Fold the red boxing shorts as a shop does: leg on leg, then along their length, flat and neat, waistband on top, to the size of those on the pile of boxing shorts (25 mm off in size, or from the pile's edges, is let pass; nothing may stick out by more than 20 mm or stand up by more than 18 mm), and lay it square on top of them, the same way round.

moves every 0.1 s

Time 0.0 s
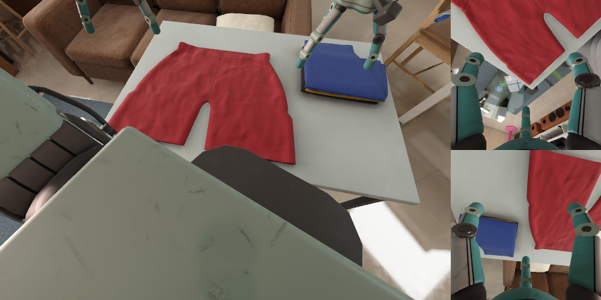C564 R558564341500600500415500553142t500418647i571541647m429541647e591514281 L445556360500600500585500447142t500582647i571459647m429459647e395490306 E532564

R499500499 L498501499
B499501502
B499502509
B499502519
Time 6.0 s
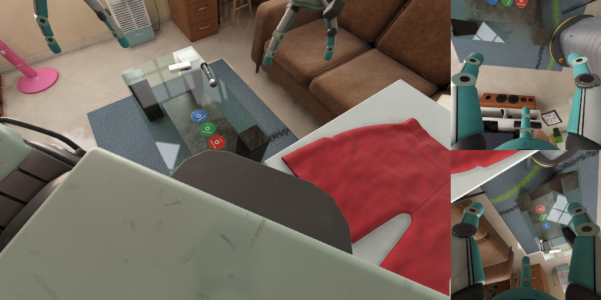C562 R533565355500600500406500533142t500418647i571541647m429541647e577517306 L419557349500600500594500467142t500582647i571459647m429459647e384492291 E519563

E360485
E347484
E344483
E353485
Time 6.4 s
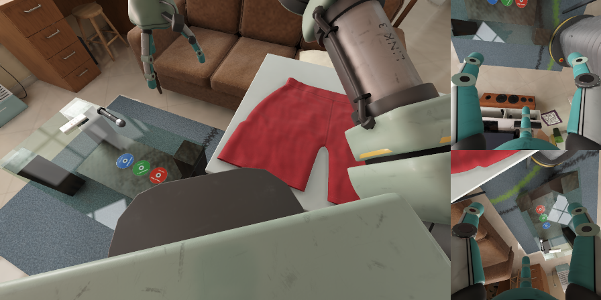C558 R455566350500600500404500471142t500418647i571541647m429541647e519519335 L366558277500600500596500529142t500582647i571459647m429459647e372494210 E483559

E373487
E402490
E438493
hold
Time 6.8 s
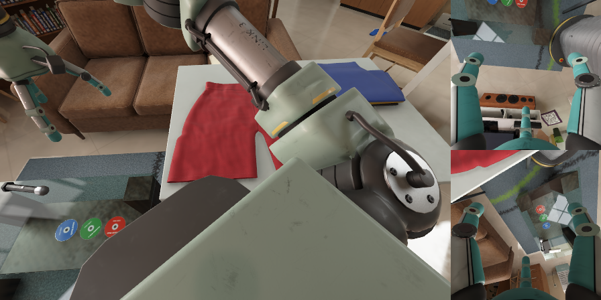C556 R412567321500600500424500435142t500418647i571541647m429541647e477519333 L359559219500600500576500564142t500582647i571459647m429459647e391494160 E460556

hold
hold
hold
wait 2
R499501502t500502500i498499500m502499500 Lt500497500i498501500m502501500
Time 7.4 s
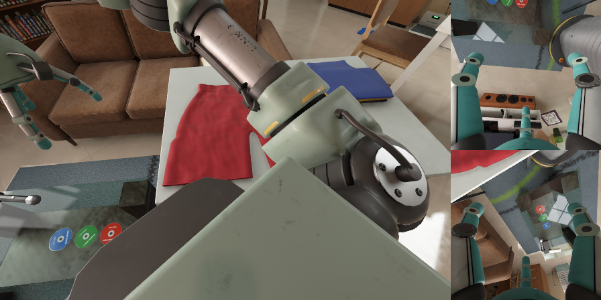C556 R410567319500600500425500434142t500418647i571541647m429541647e474519332 L360559216500600500575500566142t500582647i571459647m429459647e393494157 E459556

R500501504t500511500i491495500m509495500 Lt500489500i490506500m510506500
R502502508500501500500t500512500i490494500m510494500 Lt500488500i490506500m510506500
R504502513500502500500t500510500i491495500m509495500 Lt500490500i490506500m510506500
R507503518500503500500t500507499i491495499m509495499 Lt500493500i491505500m509505500
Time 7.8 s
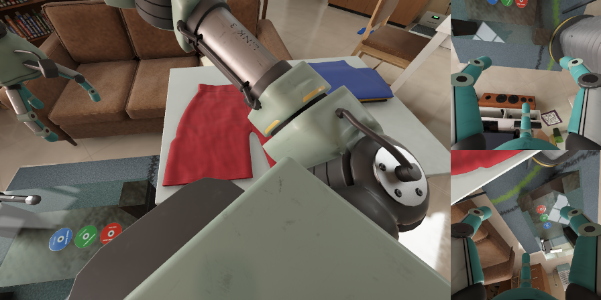C556 R411567321500600500424500434122t500431647i560535647m440535647e475519334 L360559216500600500575500566122t500569647i559466647m441466647e393494157 E459556

R510503522500503500500t500506500i491495500m509495500 Lt500494500i490506500m510505500
R514504527500503500500t500505500i491495500m509495500 Lt500495500i490505500m510505500
R517505532500504500500t500506500i490494500m510494500 Lt500494500i491505500m509506500
R520507537500505499500t500507500i490494500m510494500 Lt500493500i490506500m509506500
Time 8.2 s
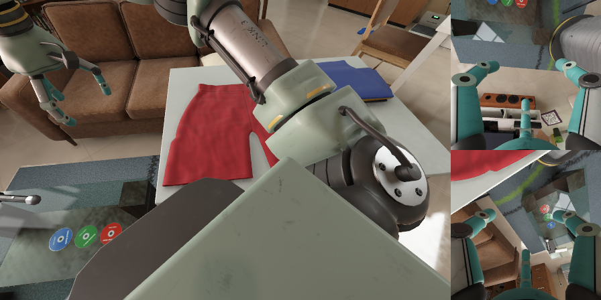C556 R416568330499600500422500437100t500438647i549528647m452528647e481520338 L360559216500600500575500566100t500562647i548472647m452472647e393494157 E459556

R522509540500505499500t500508500i490494500m510494500 Lt500492500i490506500m510506500
R523510543500506499500t500508500i490494500m510494500 L498502500t500492500i490506500m510506500
R524512544500506500500t500508500i490494500m510494500 Lt500492500i490506500m510506500
R525513545500506500500t500508500i490494500m510494500 Lt500492500i490506500m511506500
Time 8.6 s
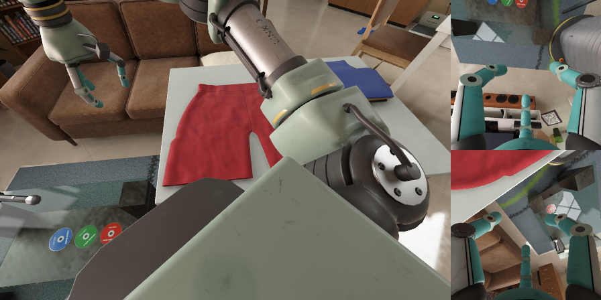C556 R424571344500600500418500443075t500448647i537521647m463521647e489521345 L360559216500600500575500566075t500552647i537479647m463479647e393494157 E459556

R525514544500506500500t500508500i489494500m511494500 Lt500492500i489506500m511506500
R525515544500506500500t500511500i490495500m510495500 Lt500489500i494503500m506503500
R525516543500506500500t500512500i495497500m505497500 Lt500488500i495503500m505503500
R525517543500506499500t500512500i497498500m503498500 Lt500488500i496502500m504502500
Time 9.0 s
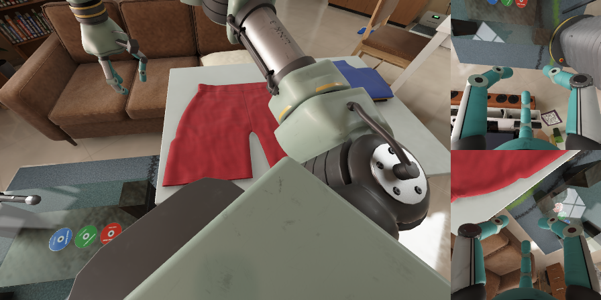C556 R433575358499600500414499448052t500461647i527516647m473516647e498525350 L359559215500600500575500566054t500539647i528483647m472484647e393494156 E459556

R525518543500506499500t500506500 Lt500497499i498502499m503501499
R525518543500506499500t500507498i488493496m512493496 Lt500492498i487508496m513507496
R525519542500506500500t500503500i499499500m501499500 Lt500496500i499501500m501501500
R525519541501506500500t500507498i493496497m507496497 Lt500494499i494503498m506504498
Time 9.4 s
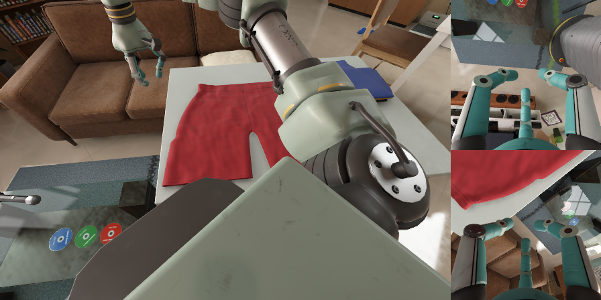C556 R442581372500600499411500454038t500468646i522512645m478512645e505528354 L359559215500600500575500566038t500531646i522488645m479487645e393495156 E459556

R526520540501507500500t500514496i488493494m512493494 Lt500487496i488507494m512507494
R525521540500506500500t500501501i504502501m496502501 Lt500499500i504498501m496498501
R525521540500506500500t500497502
R525522539500506500500
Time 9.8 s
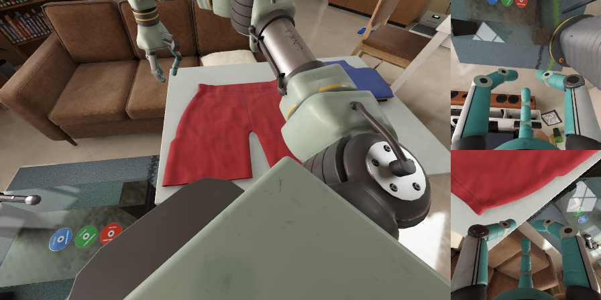C556 R451587385500600500408499461038t500471646i523513646m477513646e511532357 L359559215500600500575500566038t500529646i523487646m477487646e393495156 E459556

R525523538500506500500
R525525538500506499500
R525527537500506499500 Li501499500
R524529536501505499500
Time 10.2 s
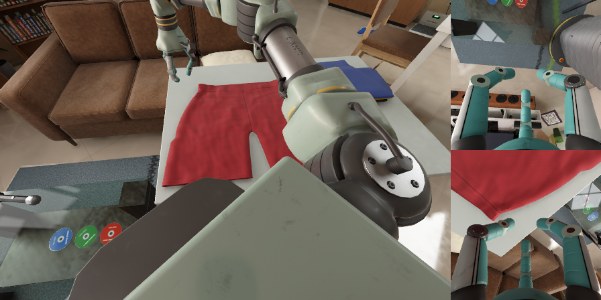C556 R459595397500600499406500467043t500470647i526515646m474514646e514537358 L359559215500600500575500566043t500530646i526485646m475485646e393495156 E459556

R524530535501505500500
R522530532501505500500
R520528528500505500500
R516525524500504500500
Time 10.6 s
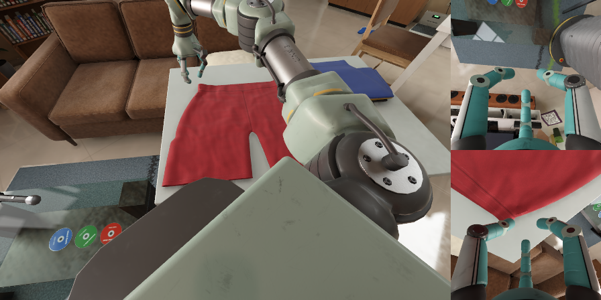C556 R467604407500600500404500473043t500470647i526515646m474515646e515543359 L359559215500600500575500566044t500530646i526485646m475485647e393495156 E459556

R514522520500503500500
R511519517501502500500
R509516514501502500500
R505511510
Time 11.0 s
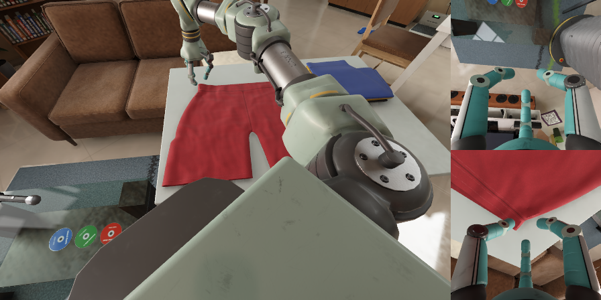C556 R471610412499600500403499475043t500470647i526515646m474515646e514547359 L359559215500600500575500566044t500530646i526485646m475485646e393495156 E459556

R503508507
hold
hold
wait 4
L497502501
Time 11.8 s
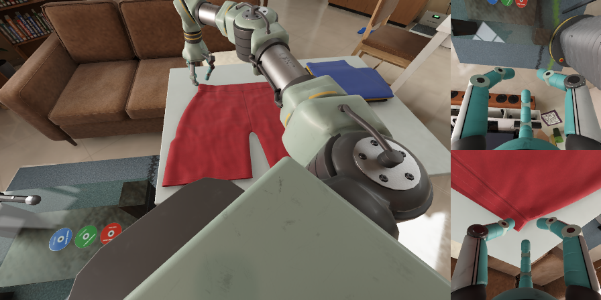C556 R472611413499600500403500476043t500470647i526515646m474515646e514548359 L359559215500600500575500566044t500530646i526485646m475485647e393495156 E459556

L496503501
hold
hold
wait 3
L498503499501500499500
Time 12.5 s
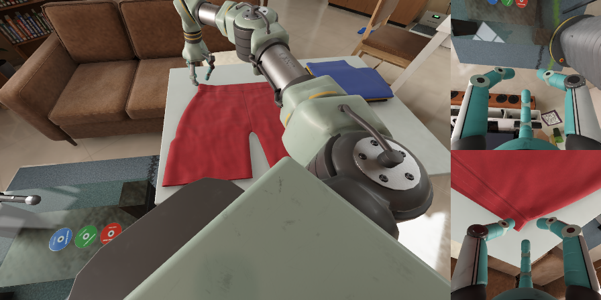C556 R472611413499600500403500476043t500470647i526515646m474515646e514548359 L359560215500600500575500566044t500530646i526485646m475485646e392495156 E459556

L498505498502500499500
L498509496503499498500
R498501501 L498512495504499497500
L498515494505499495500
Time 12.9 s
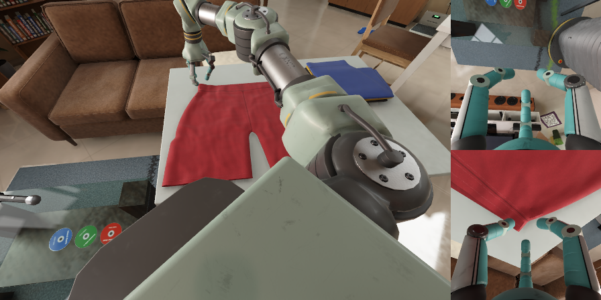C556 R472611413499600500403500476043t500470647i526515646m474515646e513548359 L359561214502600503574497567044t500530646i526485646m475485646e392497154 E459556

L499519494507499494500
L500522495509499493500
L501526496510500493500
L503530499511501492500
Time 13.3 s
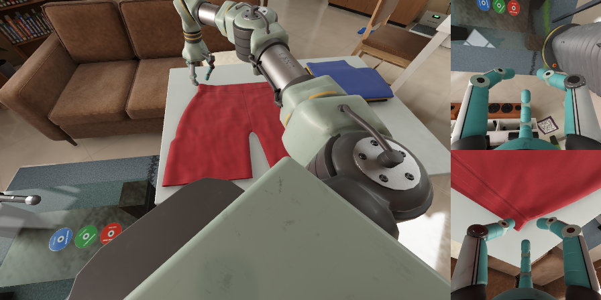C556 R472611413499600500403500475043t500470647i526515646m474515646e513548359 L360568213509599512573486567044t500530646i526485646m475485647e390506148 E459556

L505533502512502491500e495540477
L507536507512502489500e493547478
L510538512513503489500e491552483
L512540519514504488500e490556487
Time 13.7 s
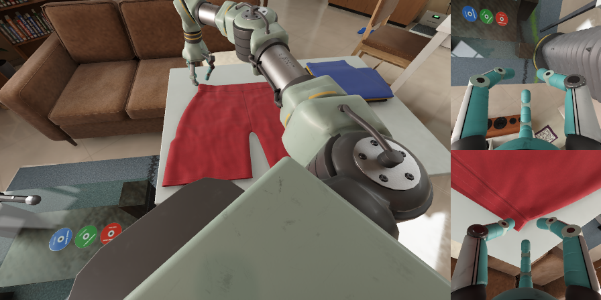C556 R472611413499600500403500476043t500470647i526515646m474515646e513548359 L363578214520595525572469562044t500530646i526485646m475485647e387522141 E459556

L515541526514505488500e488558494
L518541533514505487500e487559500
L521540539513505486500e485560509
L523539546512505486500e483562517
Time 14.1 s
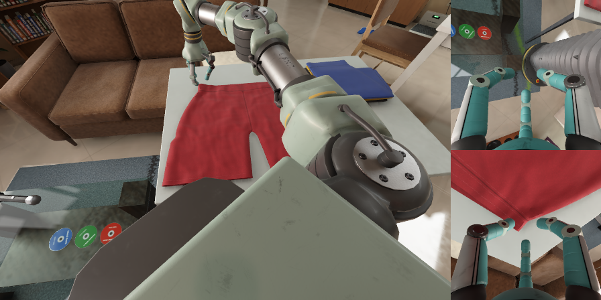C556 R472611414499600500403500475043t500470647i526515646m474515646e513548359 L369591224534586538569449552044t500530646i526485646m474485647e382543141 E459556

L525537552510505486500e482559527
L527534558508505486500e481557537
L531531562505506487500e481554546
L535527566502506487500e481549556
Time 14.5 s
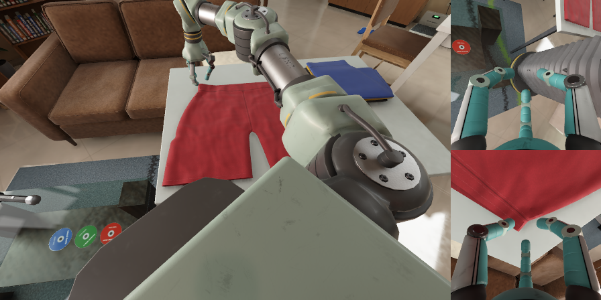C556 R472611413499600500403500476043t500470647i526515646m474515646e513548359 L379602242550575544562434542044t500530646i526485646m474485647e375564152 E459556

L539523569499507489500e482544564
L543518571497508491500e483536573
L547513572496510494500e485528580
L551508571495511497500e488519586
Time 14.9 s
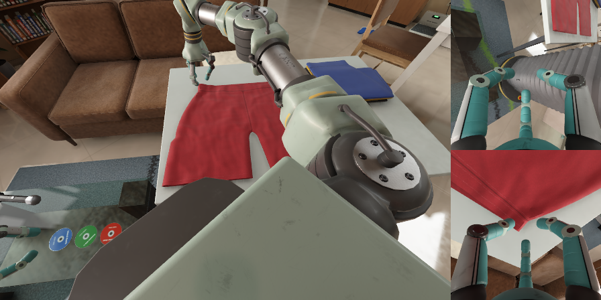C556 R472611413499600500403500476043t500470647i526515646m474515646e514548359 L393608265562569537558428538044t500530646i526485646m474485647e370578175 E459556

L555504568494512500500e491509590
L558501563493513503500e496501592
L559498558493513506500e501492593
L558496553493513509500e506484593
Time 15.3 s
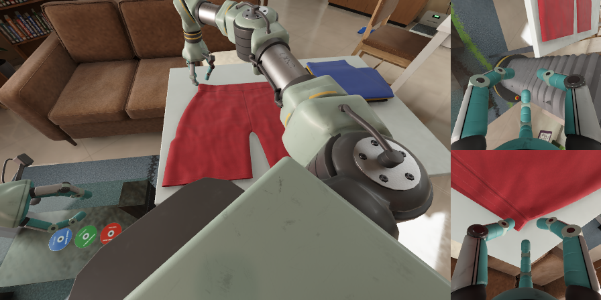C556 R472611413499600500403500476043t500470647i526515646m474515646e514548359 L412609286565573522565432535044t500530646i526485646m474485647e368580203 E459556

L557495548493512512500e511477591
L555495542493511514500e516471587
L552496536494510516500e521466583
L547496531495509518500e525462577
